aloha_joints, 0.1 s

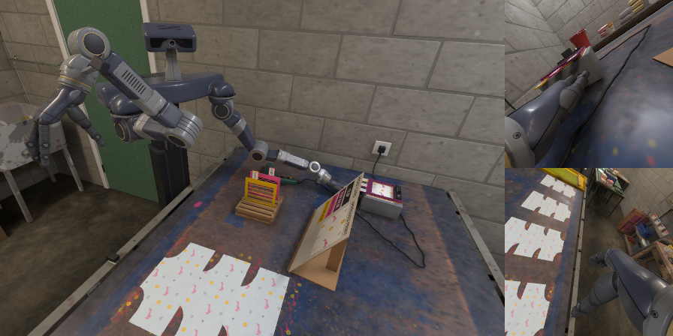R joints -8 107 37 85 -97 -109 -1, 386 -442 519, 14 6 -99, 12 -99 -5, 96, tips 15 -12 123, 21 106 124, 4 106 125, -13 107 122, -28 104 102. L joints 49 42 -19 33 -121 19 135, 612 594 -11, 41 10 -91, -79 -45 -41, 14, tips 55 -104 74, 24 -138 102, 3 -127 122, -18 -147 96, -40 -124 85. Torso joints 625. Base. Camera 1017 -503 790, -61 61 -51, 69 73 5
[0.856, 0.741, -0.327, 0.569, -2.111, 0.327, 2.356, 0.14, 0.055, -0.104, 0.074, 0.024, -0.138, 0.102, 0.003, -0.127, 0.122, -0.018, -0.147, 0.096, -0.040, -0.124, 0.085, -0.147, 1.859, 0.643, 1.490, -1.688, -1.897, -0.016, 1.00, 0.015, -0.012, 0.123, 0.021, 0.106, 0.124, 0.004, 0.106, 0.125, -0.013, 0.107, 0.122, -0.028, 0.104, 0.102, 0.625, 0.000, 0.000, 0.000]

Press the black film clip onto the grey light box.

[0.828, 0.824, -0.340, 0.464, -2.153, 0.367, 2.406, 0.28, 0.055, -0.104, 0.074, 0.028, -0.144, 0.097, 0.004, -0.148, 0.108, -0.018, -0.146, 0.096, -0.040, -0.125, 0.084, -0.151, 1.855, 0.643, 1.485, -1.687, -1.897, -0.008, 1.00, 0.015, -0.012, 0.123, 0.021, 0.106, 0.124, 0.004, 0.106, 0.125, -0.013, 0.107, 0.122, -0.028, 0.104, 0.102, 0.625, 0.000, 0.000, 0.000]
